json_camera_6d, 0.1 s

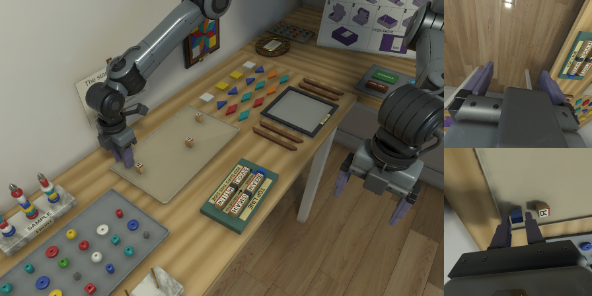R -276 31 937, 0 70 72, 80 43 -42, 30. L 268 100 615, 1 70 71, -80 -43 43, 94. Base. Camera 725, -1 -70 -71
{"right": {"position": [-0.276, 0.031, 0.937], "rotation": [0.603, -0.573, 0.555, 0.798, 0.430, -0.423], "gripper": 0.030}, "left": {"position": [0.268, 0.100, 0.615], "rotation": [-0.604, 0.569, -0.557, -0.797, -0.427, 0.427], "gripper": 0.094}, "base": [0.000, 0.000, 0.000]}

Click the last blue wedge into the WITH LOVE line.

{"right": {"position": [-0.276, 0.031, 0.937], "rotation": [0.603, -0.573, 0.555, 0.798, 0.429, -0.424], "gripper": 0.009}, "left": {"position": [0.268, 0.100, 0.615], "rotation": [-0.604, 0.569, -0.557, -0.797, -0.427, 0.427], "gripper": 0.094}, "base": [0.000, 0.000, 0.000]}
